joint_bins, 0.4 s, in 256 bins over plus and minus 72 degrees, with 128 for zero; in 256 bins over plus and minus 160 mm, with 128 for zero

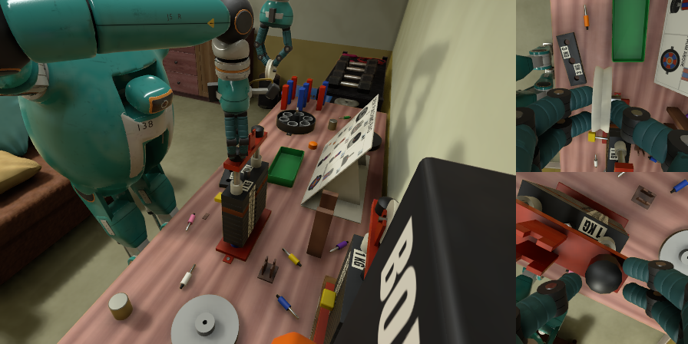R joints 112 58 -85 98 111 -84 122, 460 -121 324, 1 5 -100, 50 -86 -4, 32, tips 0 -25 146, 12 25 147, -12 24 147. L joints 139 71 -110 102 -52 87 48, 414 214 411, -4 0 -100, 100 -1 -4, 9, tips 0 13 145, 12 -13 146, -12 -13 146. Torso joints 480. Base. Camera 675 -569 623, -28 75 -60, 93 37 4

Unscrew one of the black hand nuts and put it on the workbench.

130 128 124 128 129 131 163 66 128 128 128 128 128 128 128 128 128 128 128 128 128 128 128 128 0 128 128 128 128 128 128 128 128 128 128 128 128 128
